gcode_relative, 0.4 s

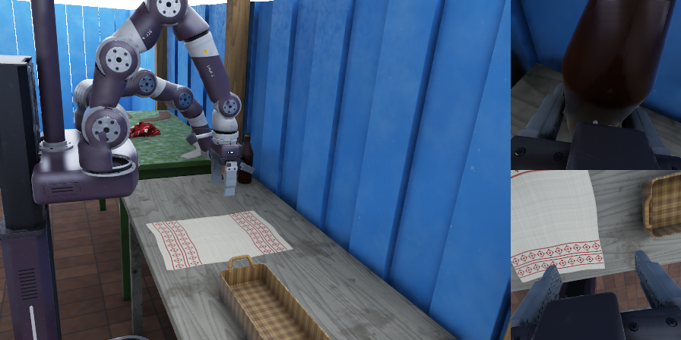R 355 -213 243, 0 0 -100, 0 -100 0, 94. L 684 387 66, 84 26 -48, 30 -96 0, 68. Base. Camera -14 -1205 653, 40 86 -32, 91 -40 7

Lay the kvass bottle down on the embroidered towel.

T1 G91 G1 X-0.1 Y0.5 Z0.1
T2 G91 G1 X-0.2 Y0.4 Z56.8 A0.0 B0.0 C0.0 S58.0
